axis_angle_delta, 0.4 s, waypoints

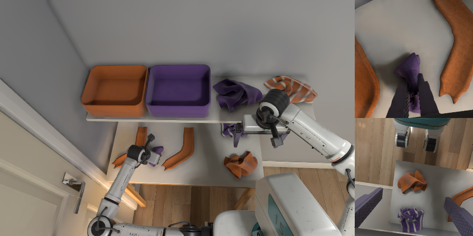R 372 13 1115, 0 0 -100, 0 100 0, 128. L 450 439 778, 35 -14 -93, -37 -93 0, 15. Base. Camera -3 202 1923, 51 11 -86, 6 -99 -8

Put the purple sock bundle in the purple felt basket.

left position: -1.3 -0.4 3.2; rotation: -0.12 -0.40 0.91 1.6; gripper: 1.4
base: 0.0 0.0 0.0
